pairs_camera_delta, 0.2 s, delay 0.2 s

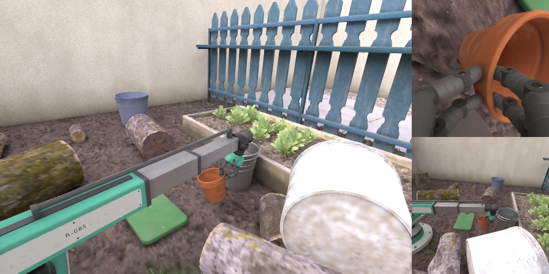R 106 204 1181, -34 84 42, -91 -41 7, 1, tips 19 -4 145, 18 14 149, -18 17 148, -18 -5 144. Camera 849, 1 -92 -38

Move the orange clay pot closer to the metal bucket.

position x=+30 y=+6 z=-25 rotation rx=+0.8 ry=-0.3 rz=+2.8 grip=-1 thumb thumb_x=-1 thumb_y=+18 thumb_z=-9 index index_x=+0 index_y=-45 index_z=-34 middle middle_x=+0 middle_y=-42 middle_z=-31 ring ring_x=+0 ring_y=+28 ring_z=-15
